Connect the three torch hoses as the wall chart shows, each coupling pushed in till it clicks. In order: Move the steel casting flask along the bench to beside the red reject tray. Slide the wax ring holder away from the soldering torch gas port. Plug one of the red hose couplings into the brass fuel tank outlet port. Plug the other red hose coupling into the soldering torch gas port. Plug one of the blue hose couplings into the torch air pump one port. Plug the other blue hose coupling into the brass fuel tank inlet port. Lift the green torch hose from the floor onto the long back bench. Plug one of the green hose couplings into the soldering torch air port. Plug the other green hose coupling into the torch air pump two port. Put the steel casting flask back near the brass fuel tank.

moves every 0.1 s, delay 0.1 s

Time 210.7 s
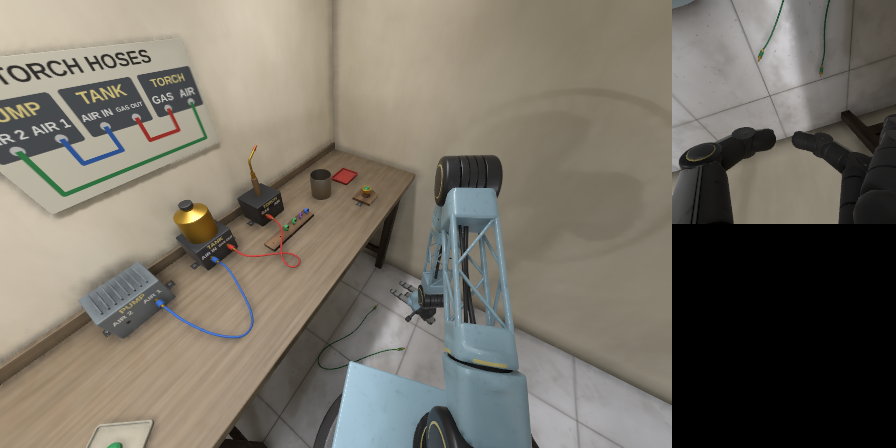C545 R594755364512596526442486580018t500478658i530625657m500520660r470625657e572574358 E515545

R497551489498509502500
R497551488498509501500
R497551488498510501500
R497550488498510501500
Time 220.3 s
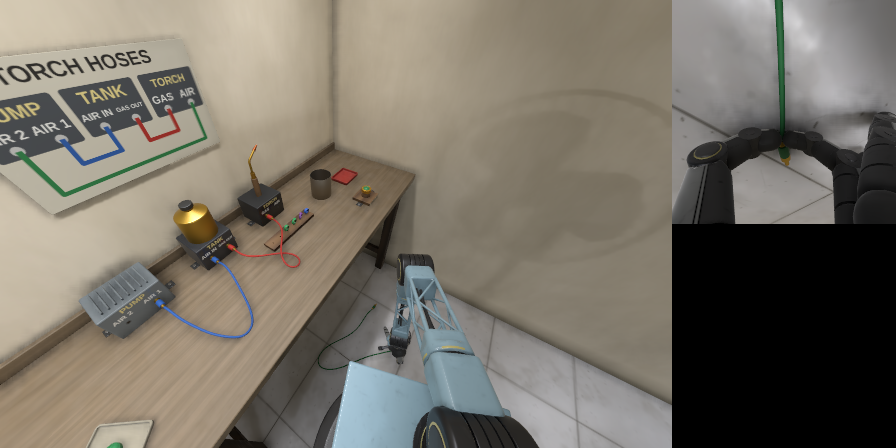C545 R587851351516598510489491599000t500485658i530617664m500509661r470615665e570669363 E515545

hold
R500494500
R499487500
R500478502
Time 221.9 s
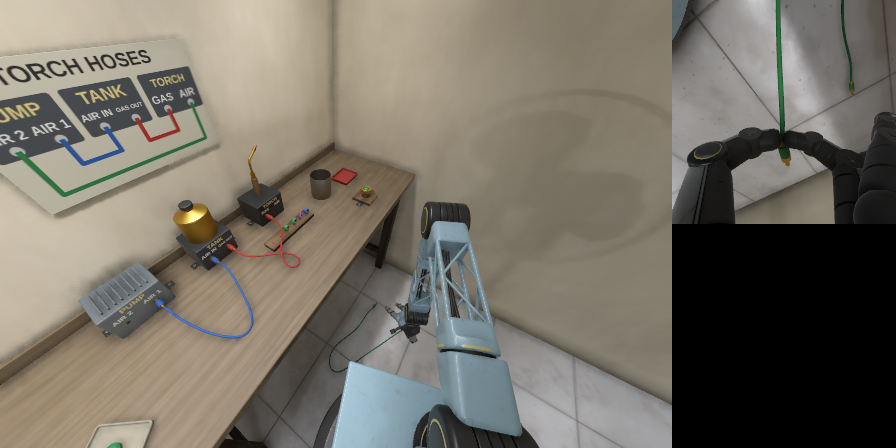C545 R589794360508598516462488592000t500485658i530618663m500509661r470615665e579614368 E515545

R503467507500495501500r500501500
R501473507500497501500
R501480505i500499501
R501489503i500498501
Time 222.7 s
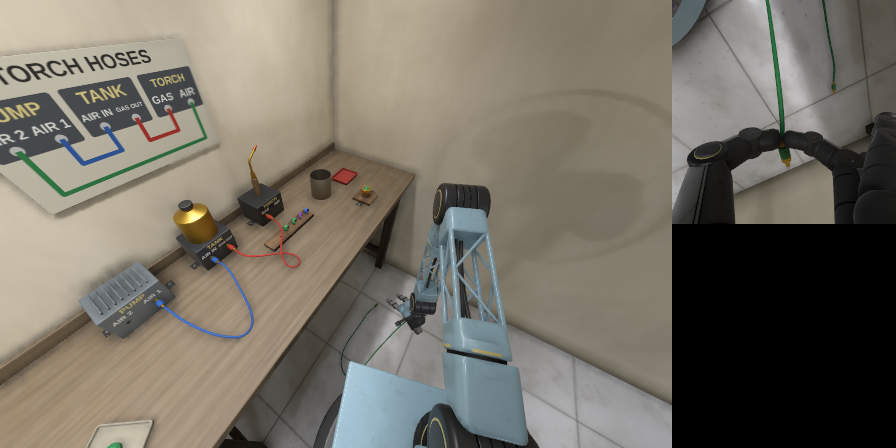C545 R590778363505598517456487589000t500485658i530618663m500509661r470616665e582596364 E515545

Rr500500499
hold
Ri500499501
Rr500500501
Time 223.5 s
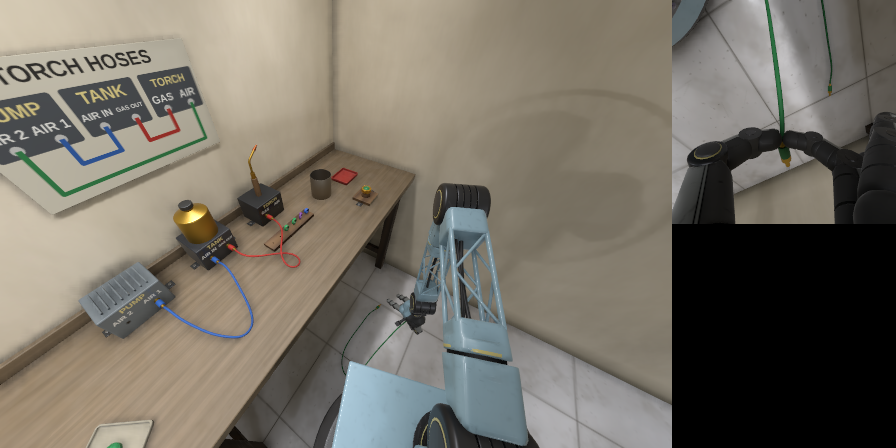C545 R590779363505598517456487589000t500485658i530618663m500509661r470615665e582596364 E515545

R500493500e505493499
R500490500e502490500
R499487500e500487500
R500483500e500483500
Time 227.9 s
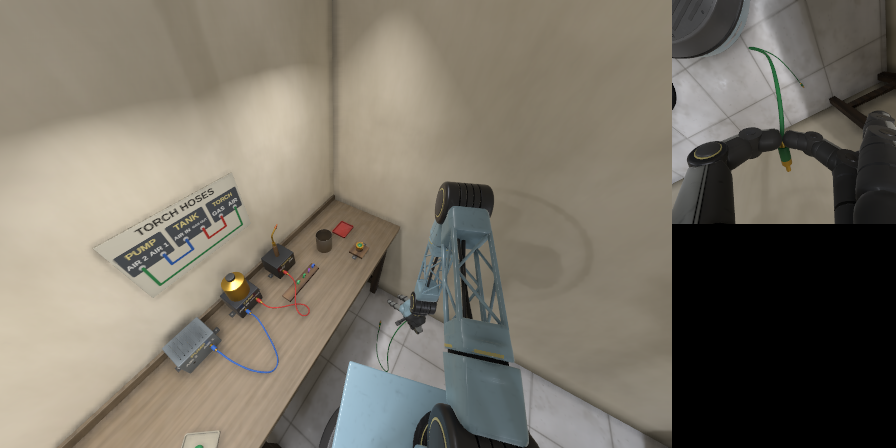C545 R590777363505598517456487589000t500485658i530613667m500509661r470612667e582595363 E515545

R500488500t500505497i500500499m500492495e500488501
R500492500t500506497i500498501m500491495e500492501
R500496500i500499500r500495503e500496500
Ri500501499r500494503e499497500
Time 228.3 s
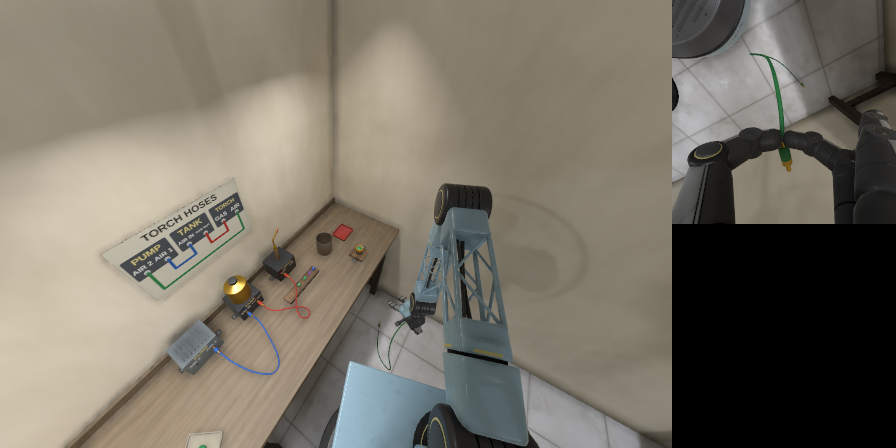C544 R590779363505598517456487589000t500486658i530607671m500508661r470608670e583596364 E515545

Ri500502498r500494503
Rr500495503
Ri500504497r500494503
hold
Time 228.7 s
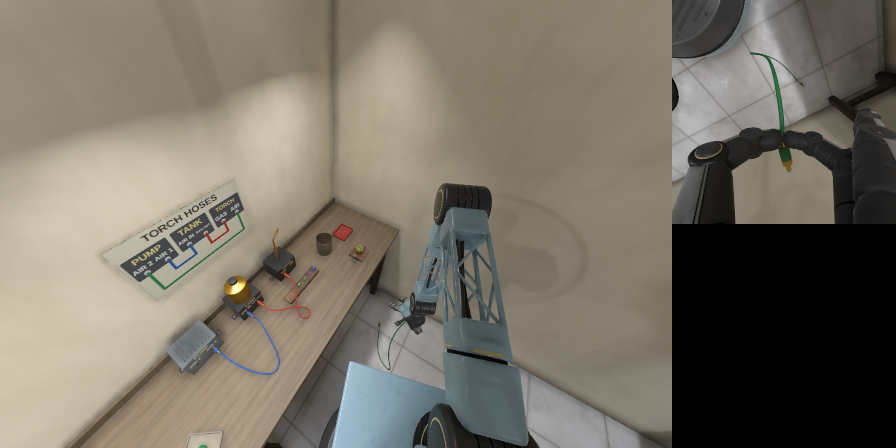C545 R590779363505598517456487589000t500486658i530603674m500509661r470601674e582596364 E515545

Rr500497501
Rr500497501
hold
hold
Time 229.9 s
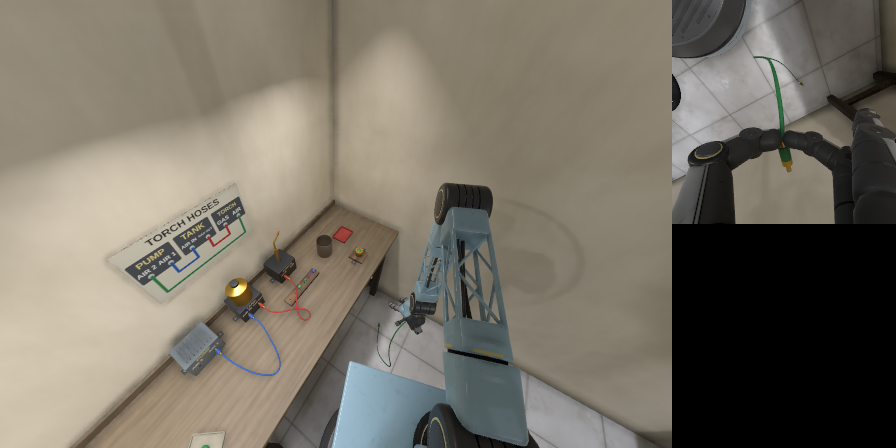C545 R590778363505598517456487589000t500486658i530602674m500509661r470595676e583597364 E515545

R500474500t500507496m500488493e501474499
R500472500t500509495m500486492e501472498
R500474500m500485491e500474499
R500478500t500510494m500484490e500478500
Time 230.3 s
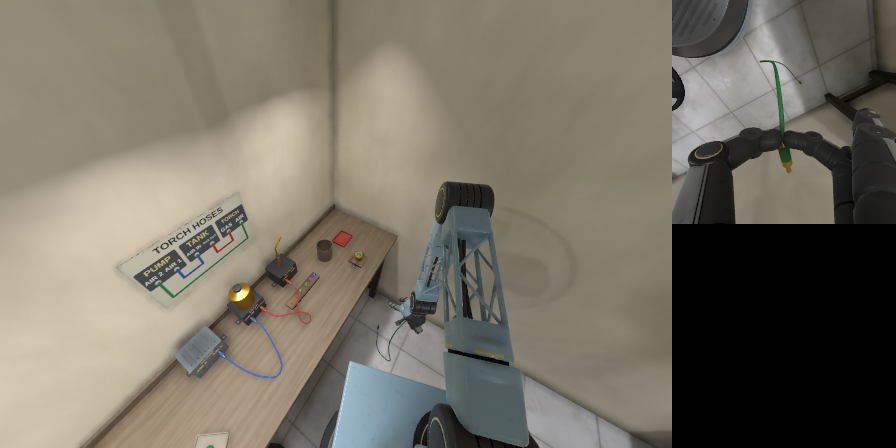C545 R590777363505598517456487589000t500486658i530602674m500508660r470595676e583595363 E515545

R500480500t500511494e500480500
R500481500m500483489e501481500
R500479500t500512493m500481488e501479500
R500478500m500481487e500478500
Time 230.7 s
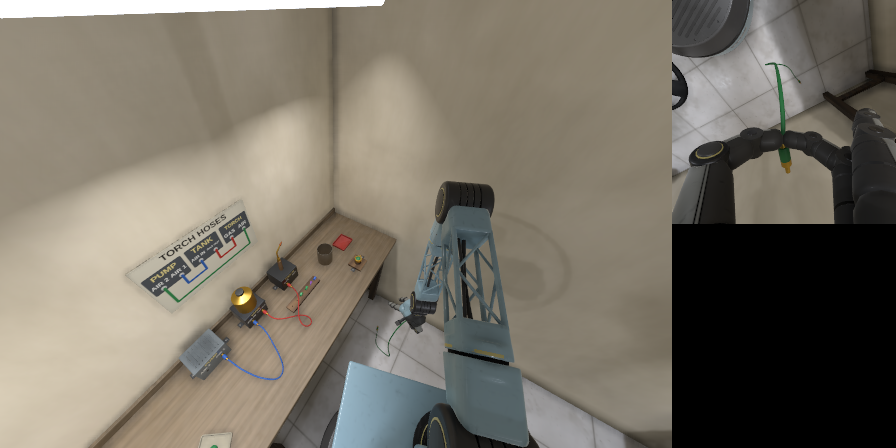C545 R590777363505598517456487589000t500487658i530602674m500507660r470595676e583595363 E515545

R500477499e500477500
R500477499t500510494m500484490r500501500e500477500
R500478500t500508496i500508495m500488493r500504498e501478500
R500478500t500505497i500510493m500491495r500507496e501478500
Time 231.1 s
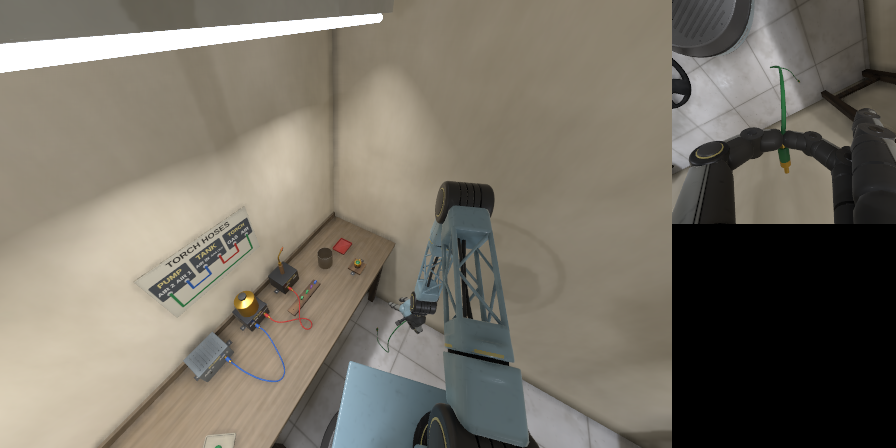C545 R590777363505598517456487589000t500487658i530602674m500507660r470596676e582595363 E515545

R500477500t500504498i500512492m500494497r500511494e500477500
R501476500i500511492r500512493e500477500
R500477500i500510493r500511494e501477500
R500477500i500507495r500508495e501477500
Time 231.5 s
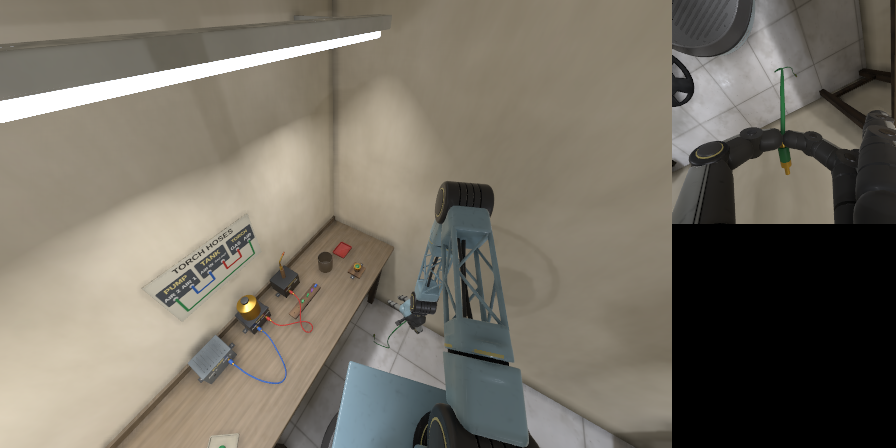C545 R590777363505598517456487589000t500486659i530613667m500508661r470607669e582595363 E515545

R500477500i500505496r500505497e500477500
R500477500r500503498e500478500
R500478500e501478500
R500478500i500502498m500494497e501478500
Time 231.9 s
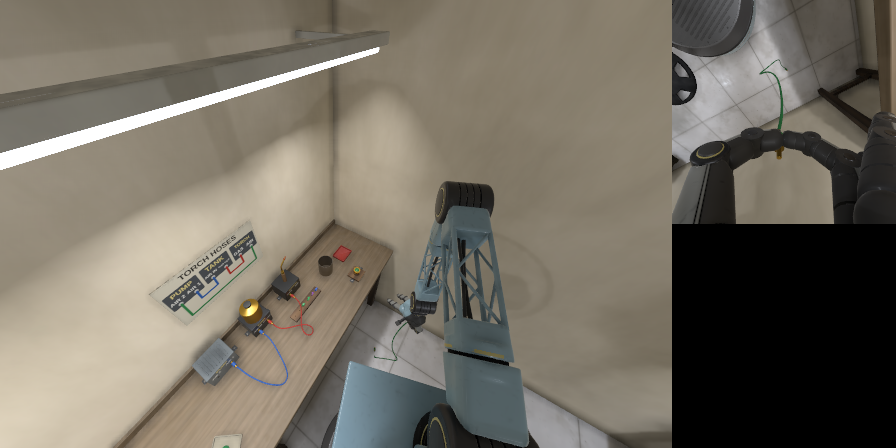C545 R590777363505598517456487589000t500487658i530617664m500506660r470614665e582595363 E515545

R500477500t500504497m500494496r500499500e500477500
R500477500t500505497i500501499m500493496r500498501e500477500
R500478500r500497502e500478500
R500479500t500505497i500502498m500492495r500497502e500479500
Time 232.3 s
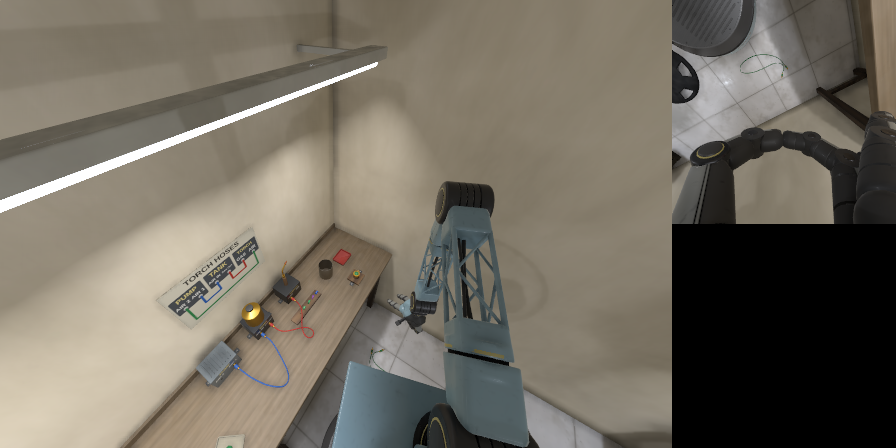C545 R590777363505598517456487589000t500488658i530615666m500506660r470613666e583595363 E515545

R500479500t500506497i500502499m500491495r500497502e500479500
R500479500t500502499i500496503m500497498r500492505e500479500
R500479500t500500499i500499500m500499499e500479500
R500481500i500500499r500497502e500481501
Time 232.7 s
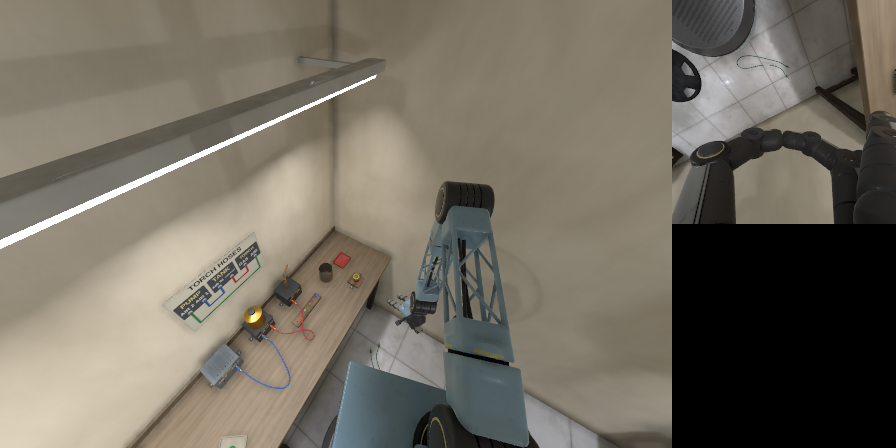C545 R590777363505598517456487589000t500488658i530613667m500506660r470607670e583595363 E515545

R500484499i500503498r500502499e501485502
R500489499i500498501r500504498e501490501
R500493500i500497502e501494500
R500496500i500499500r500502498e499495500
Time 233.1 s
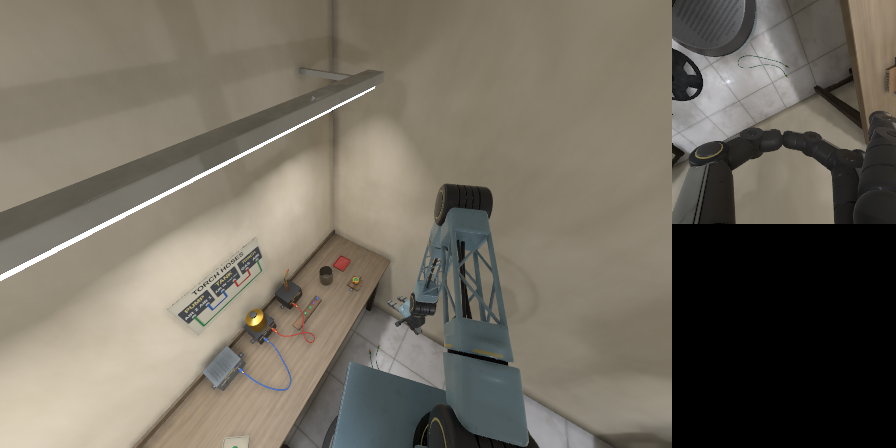C544 R590779363505598517456487589000t500487658i530612667m500507660r470608669e583596364 E515545

Ri500499500r500501499e499497500
hold
Ri500499500
hold
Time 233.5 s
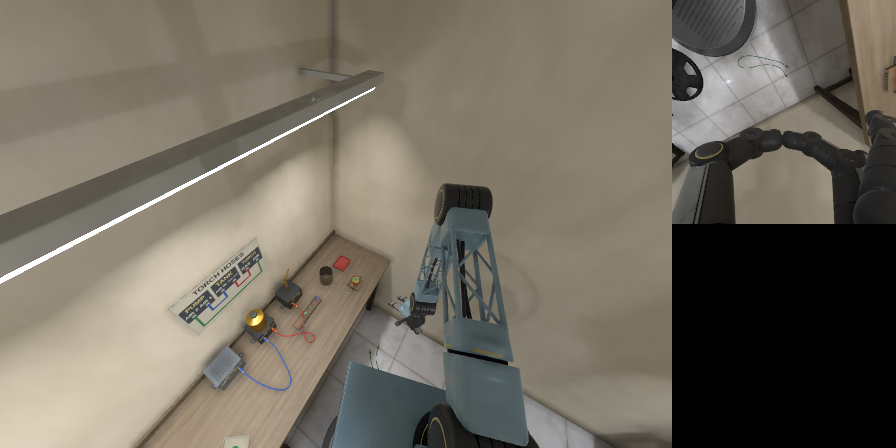C545 R590779363505598517456487589000t500487658i530610668m500507660r470610668e583596364 E515545

Ri500501500
R500500500
R500502500e500502500
R500506500e500506500
R500510500e500510500
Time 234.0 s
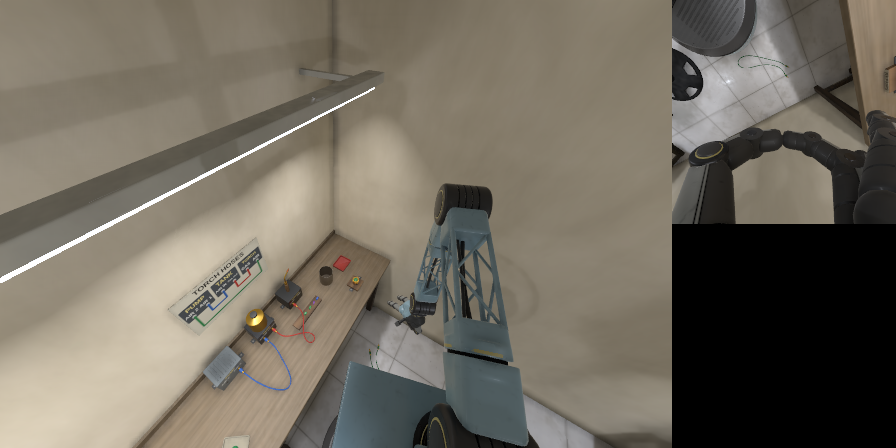C544 R590779363505598517456487589000t500487658i530611668m500507660r470610668e583596364 E515545

R500514500e500514499
R500517500e500517499
R500521500e500521500
R501523500e500524501
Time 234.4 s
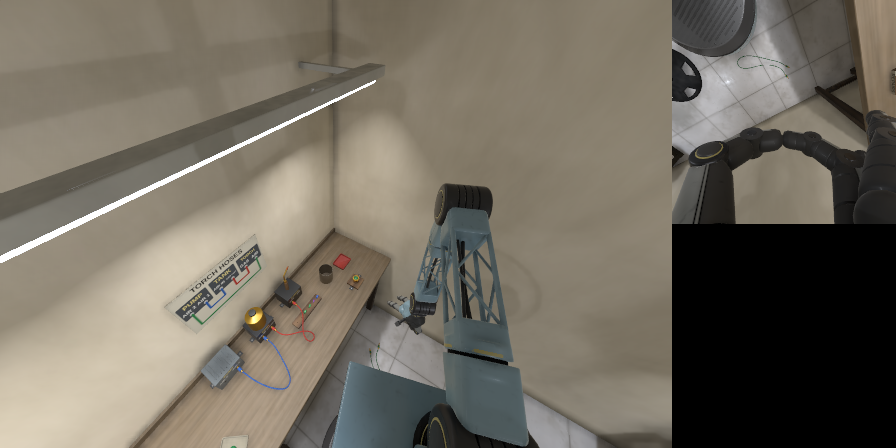C545 R590779363505598517456487589000t500487658i530611668m500507660r470610668e583596364 E515545

R500524500e500525501
R500523500m500499499e500523501
R500521500e500521500
R500520500e500520500
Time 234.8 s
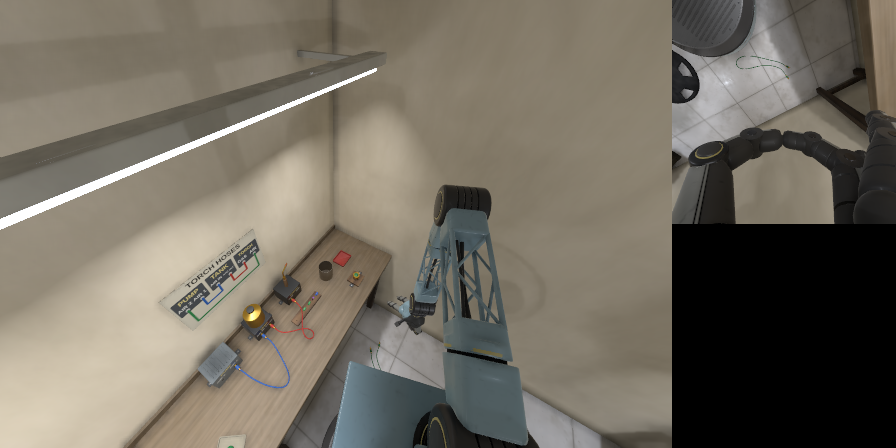C545 R590780363505598517456487589000t500487658i530611668m500507660r470610668e583598364 E515545

R500520500e500520500
R500519500m500498499e500519500
R500518500e500518500
R500518499e500518500
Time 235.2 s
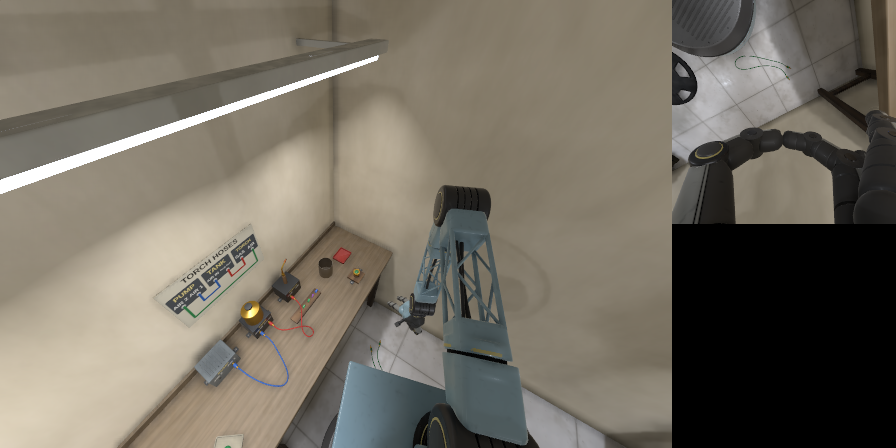C545 R590781363505598517456487589000t500487657i530611668m500507660r470610668e583598364 E515545

R500518499e500519500
R500517500e500517499
R500519501e500519499
R500522500e500522500
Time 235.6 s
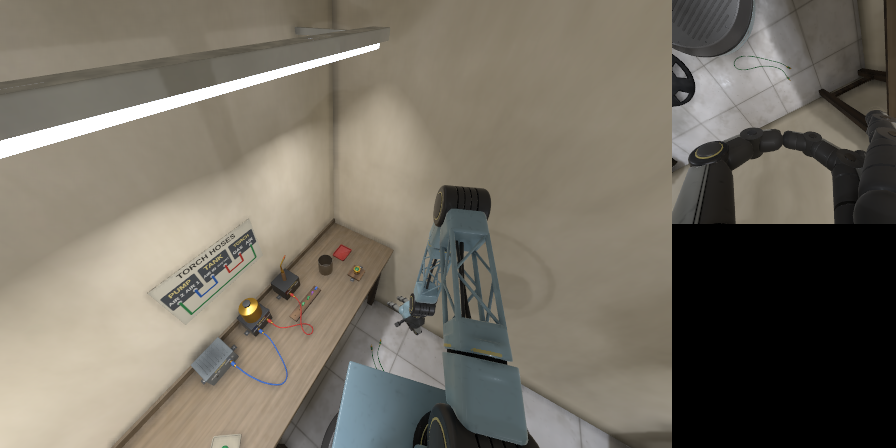C545 R590780363505598517456487589000t500487657i530611668m500507659r470610668e583597364 E515545

R500521500e500521500
R500521500e500521500
R500521499e500521500
R500522499e500522500
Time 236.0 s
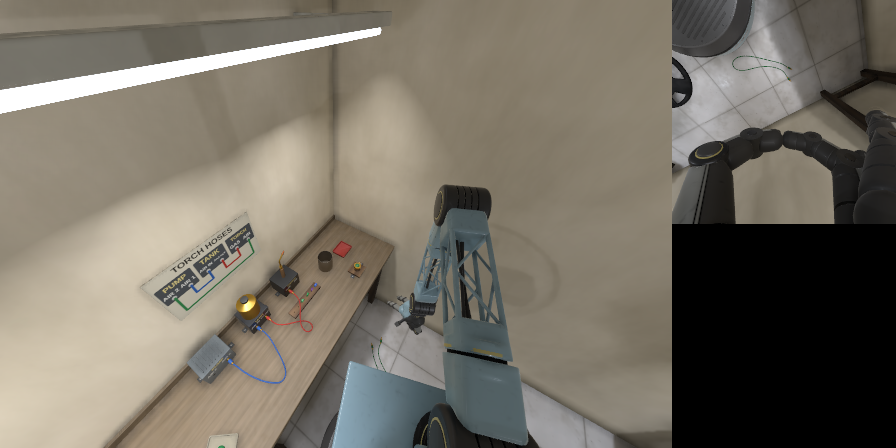C545 R590780363505598517456487589000t500487657i530611668m500507659r470610668e583597364 E515545

R500522500e500522500
R500522500e500523500
R500520500e500520500
R500520500e500520500
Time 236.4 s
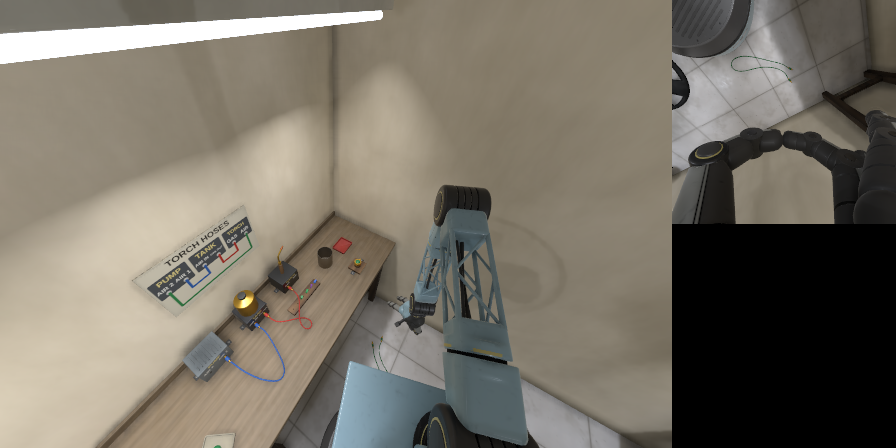C545 R590780363505598517456487589000t500487657i530611668m500507659r470610668e583598364 E515545

R500521500e500521500
R500521500e500521500
R500520500t500502499e500520500
R500519500m500497499e500519500
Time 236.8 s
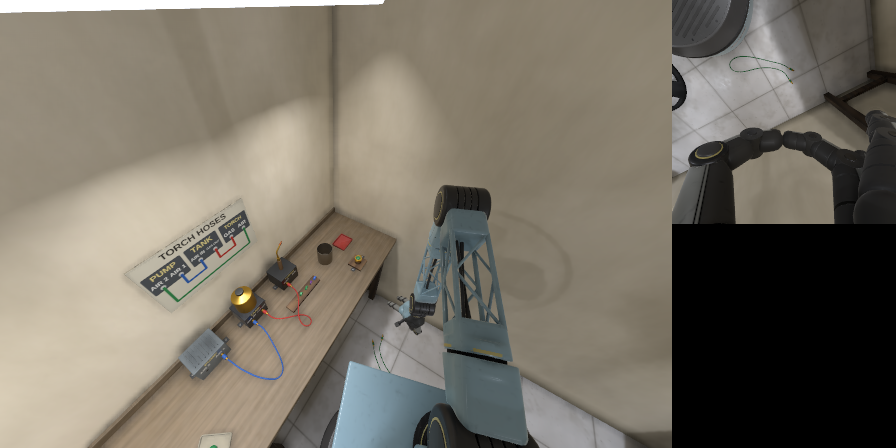C545 R590780363505598517456487589000t500487657i530611668m500507659r470610668e583598364 E515545

R500520500e500520500
R500520500e500520500
R500520500m500498499e500520500
R500519500e500520500
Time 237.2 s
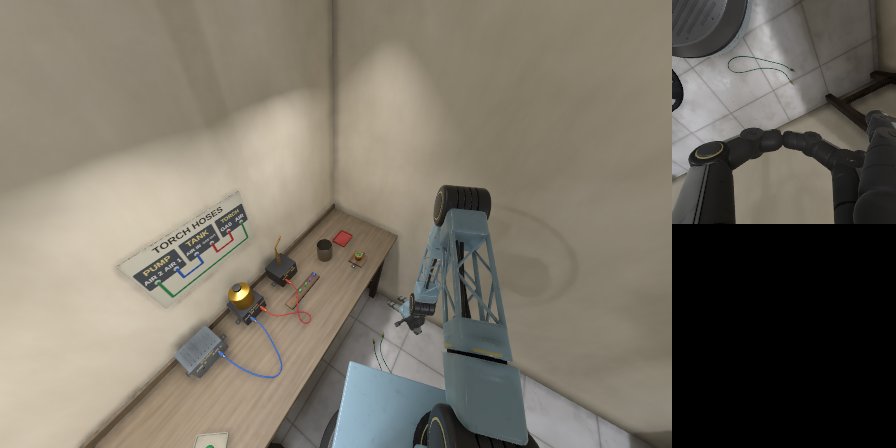C545 R590780363505598517456487589000t500487657i530611668m500507660r470610668e583598364 E515545

R500519500e500519500
R501517500e500517499
R501515500e499515498
R500511500e500511499
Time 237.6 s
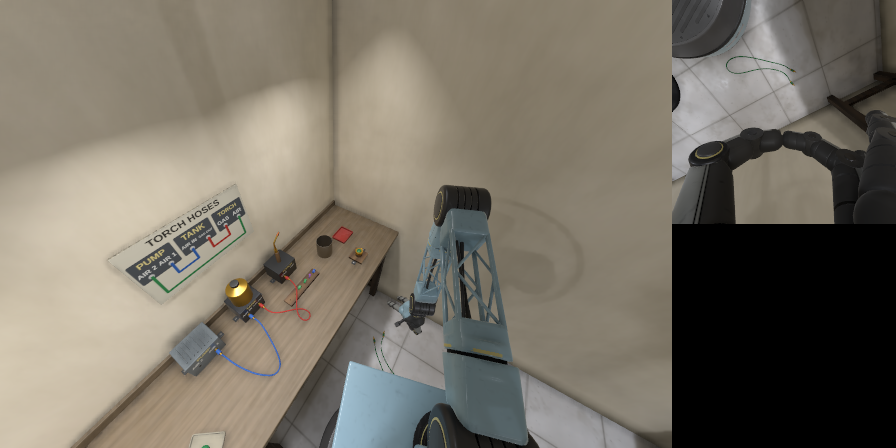C545 R590780363505598517456487589000t500487657i530611668m500507660r470610668e583597364 E515545

R499506500t500501499e500507500
R500503500e500503500
R500502499e500502500
hold
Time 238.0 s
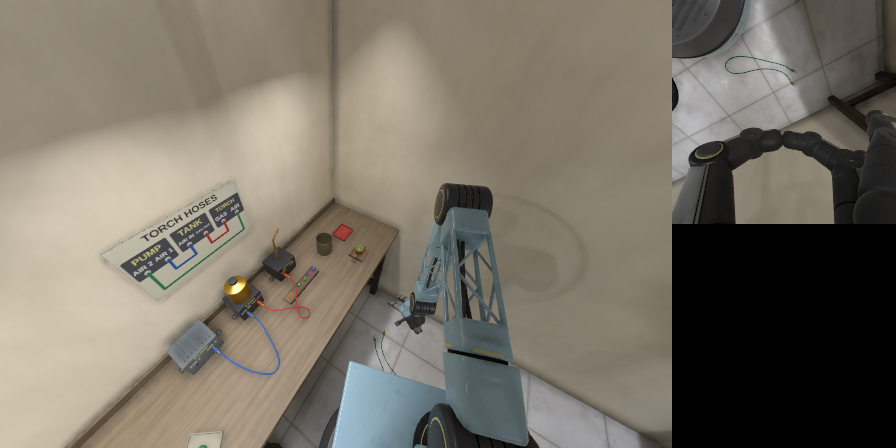C544 R590779363505598517456487589000t500487657i530611668m500507660r470610668e583596364 E515545

hold
hold
hold
R500502500
R500504500e500505500
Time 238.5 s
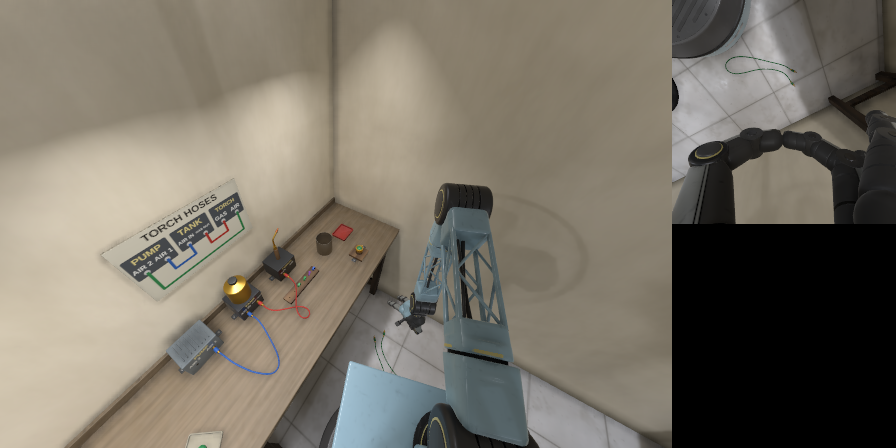C545 R590779363505598517456487589000t500487657i530611668m500507660r470610668e583596364 E515545

R500508500e500508500
R500511500e500511500
R500514500e500514500
R500517500e500517500
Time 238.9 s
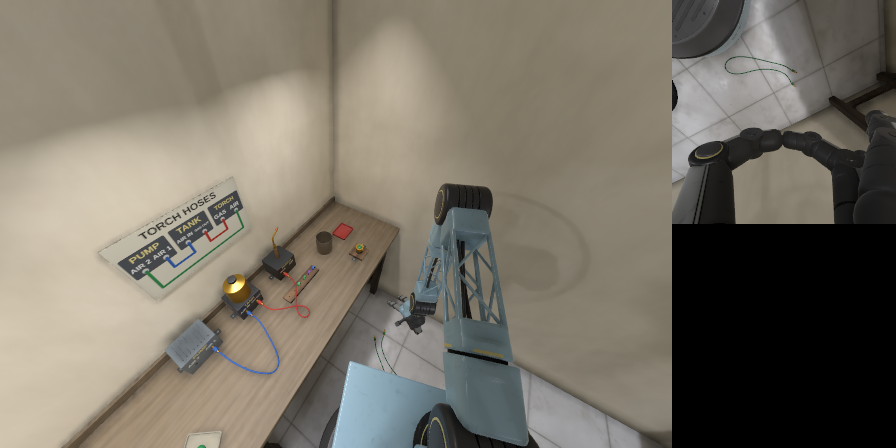C545 R590779363505598517456487589000t500487657i530611668m500507660r470610668e583596364 E515545

R500520500e500520500
R500523500e500523501
R500523500e500524501
R500522500e500522501
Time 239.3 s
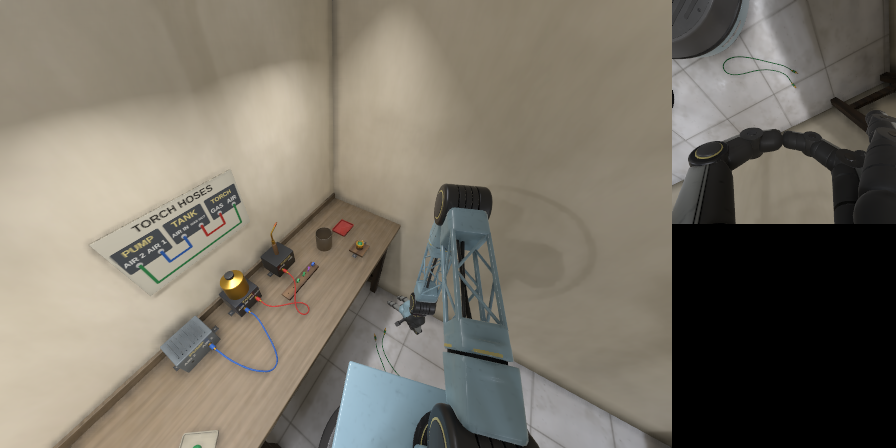C545 R590780363505598517456487589000t500487657i530611668m500507660r470610668e583597364 E515545

R500520500e500520500
R500520500e500521500
R500519500e500519500
R500519500e500519500
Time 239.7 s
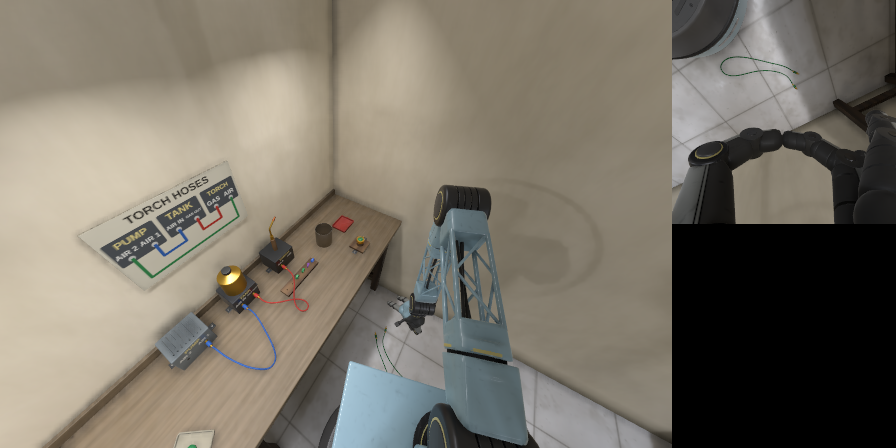C545 R590780363505598517456487589000t500487657i530611668m500507660r470610668e583598364 E515545

R500520500e500520500
R500520500e500520500
R500519500e500519500
R500518500e500518500
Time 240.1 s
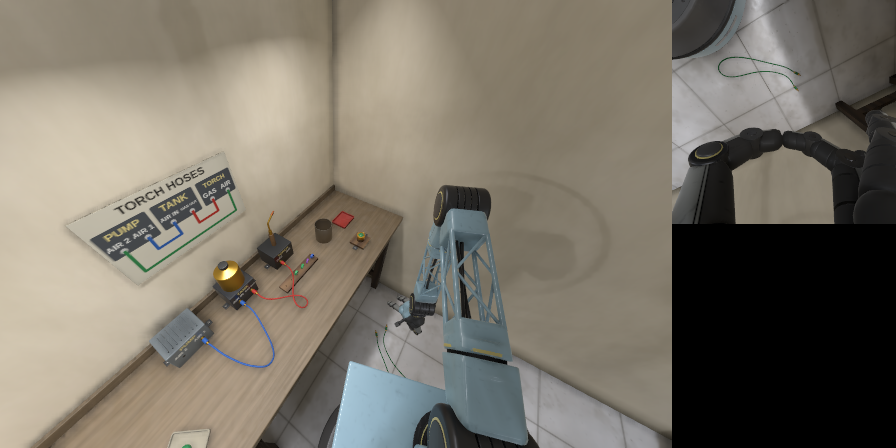C545 R590780363505598517456487589000t500487657i530611668m500507660r470610668e583598364 E515545

R500518500e500519500
R500519500e500519500
R500519499e500520500
R500518500e500518500
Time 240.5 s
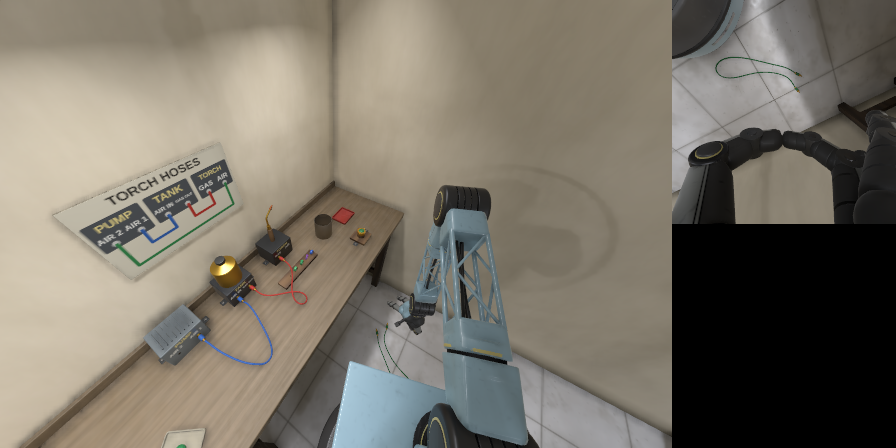C545 R590780363505598517456487589000t500487657i530611668m500507660r470610668e583598364 E515545

R500518500e500518500
R500519500e500519500
R500520500e500520500
R500520500e500520500
